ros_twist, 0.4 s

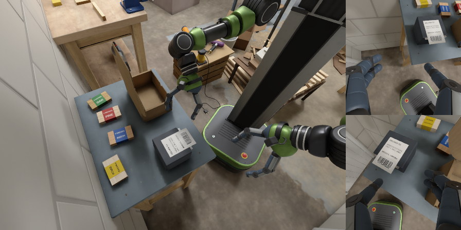R 504 -265 128, 58 12 -81, 18 -98 -2, 88, tips 0 -53 146, 12 52 147, -12 52 147. L 544 0 168, 44 -38 -81, -62 -78 4, 91, tips 0 54 146, 12 -54 147, -12 -54 147. Base. Camera 810 -91 662, -43 -30 -85, -59 80 2

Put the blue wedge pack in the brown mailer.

right_twist: {linear: {x: -0.046, y: -0.070, z: -0.016}, angular: {x: -0.51, y: 0.09, z: 0.47}}
right_gripper: {position: 0.051}
right_thumb: {thumb_x: 0.000, thumb_y: 0.037, thumb_z: 0.000}
right_index: {index_x: 0.000, index_y: -0.036, index_z: 0.000}
right_middle: {middle_x: 0.000, middle_y: -0.036, middle_z: 0.000}
left_twist: {linear: {x: 0.131, y: 0.070, z: -0.016}, angular: {x: 0.08, y: 0.07, z: 0.53}}
left_gripper: {position: 0.079}
left_thumb: {thumb_x: 0.000, thumb_y: -0.018, thumb_z: 0.000}
left_index: {index_x: 0.000, index_y: 0.018, index_z: 0.000}
left_middle: {middle_x: 0.000, middle_y: 0.018, middle_z: 0.000}
cmd_vel: {linear: {x: 0.000, y: 0.000}, angular: {z: 0.000}}
